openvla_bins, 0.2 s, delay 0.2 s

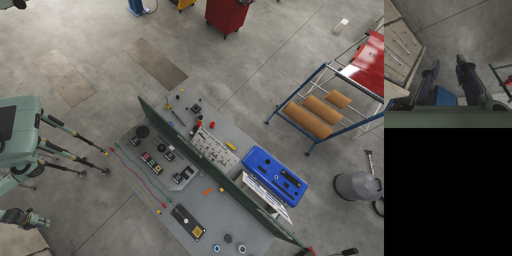R -1032 674 1181, 10 64 76, 89 -40 21, 37. Base. Camera 1581, 5 -39 -92

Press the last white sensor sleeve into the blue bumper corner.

128 128 128 128 128 128 79 171 122 151
